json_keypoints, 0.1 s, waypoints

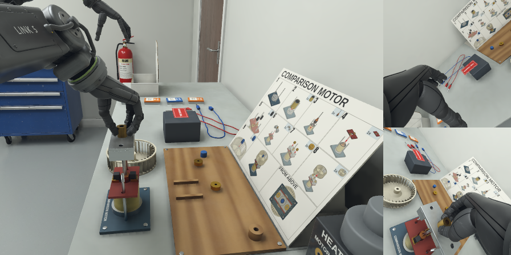R 438 -66 1049, 1 4 -100, 88 48 3, 11, tips 12 28 104, 17 51 106, 4 51 105, -10 46 102, -23 48 92. L 384 421 1169, 0 0 -100, -100 0 0, 81, tips 13 10 103, 18 -89 104, 3 -90 105, -11 -90 102, -24 -88 86. Base. Camera 487 -562 1266, 16 90 -40, 99 -16 4
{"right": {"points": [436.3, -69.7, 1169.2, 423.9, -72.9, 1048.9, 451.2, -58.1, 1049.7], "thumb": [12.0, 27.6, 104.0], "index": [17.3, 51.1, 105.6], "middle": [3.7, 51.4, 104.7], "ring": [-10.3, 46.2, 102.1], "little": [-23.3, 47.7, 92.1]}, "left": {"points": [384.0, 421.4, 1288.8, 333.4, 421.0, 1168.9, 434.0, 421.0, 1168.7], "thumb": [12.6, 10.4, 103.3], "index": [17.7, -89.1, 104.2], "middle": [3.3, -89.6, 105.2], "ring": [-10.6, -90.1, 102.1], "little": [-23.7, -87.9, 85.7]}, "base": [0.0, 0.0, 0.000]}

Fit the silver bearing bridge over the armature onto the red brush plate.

{"right": {"points": [433.3, -74.4, 1165.7, 427.4, -71.3, 1045.5, 445.0, -61.9, 1046.5], "thumb": [14.4, 41.6, 98.8], "index": [16.9, 41.6, 102.6], "middle": [4.0, 47.4, 102.9], "little": [-23.3, 47.7, 92.2]}, "left": {"points": [384.0, 420.9, 1288.9, 333.5, 420.8, 1169.0, 434.1, 420.8, 1168.9]}, "base": [-0.2, 0.4, 0.001]}
